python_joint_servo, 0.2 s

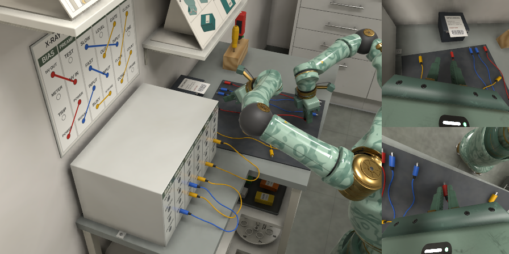R joints 121 21 -101 106 -109 112 -11, 445 -83 896, -13 -18 -97, -84 54 1, 12. L joints 128 25 -112 100 -146 78 -114, 679 104 975, 77 3 -64, 2 -100 -2, 26. Torso joints 192. Base. Camera -100 1101 1891, 54 -54 -65, -71 -70 0
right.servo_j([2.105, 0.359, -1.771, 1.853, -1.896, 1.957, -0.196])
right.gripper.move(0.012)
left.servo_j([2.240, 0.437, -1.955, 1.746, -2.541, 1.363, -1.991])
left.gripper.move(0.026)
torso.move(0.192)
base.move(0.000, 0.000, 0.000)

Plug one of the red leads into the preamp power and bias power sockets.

right.servo_j([2.067, 0.499, -1.693, 1.996, -1.943, 1.784, -0.253])
right.gripper.move(0.000)
left.servo_j([2.152, 0.301, -1.958, 1.529, -2.551, 1.338, -1.969])
